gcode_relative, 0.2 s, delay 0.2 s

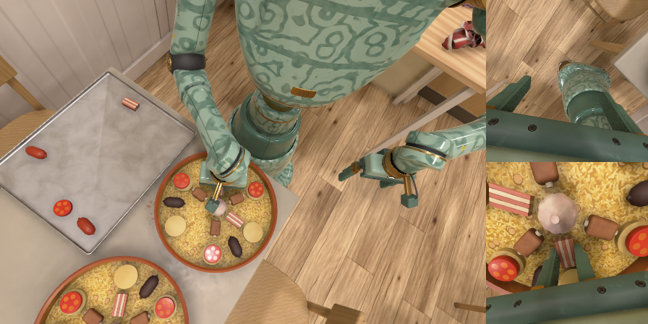R 356 -157 811, 0 0 -100, 4 -100 0, 24. L 301 217 890, 0 -1 -100, 0 -100 1, 110. Base. Camera 554 -181 1518, -36 10 -93, -12 98 15

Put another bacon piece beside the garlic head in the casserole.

T1 G91 G1 X-0.4 Y0.1 Z1.3 A0.0 B0.0 C0.0 S38.0
